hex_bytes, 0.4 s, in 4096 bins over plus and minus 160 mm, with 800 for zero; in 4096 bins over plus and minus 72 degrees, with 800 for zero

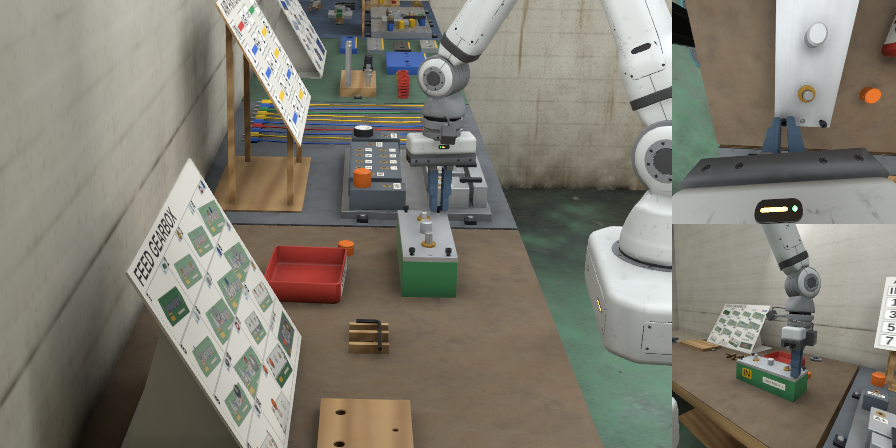R 183 589 1828, 1 100 1, -99 1 -12, 8. Base. Camera 672, 0 33 95, 100 -1 0

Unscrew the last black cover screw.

8008007FF802803461FFF800800800
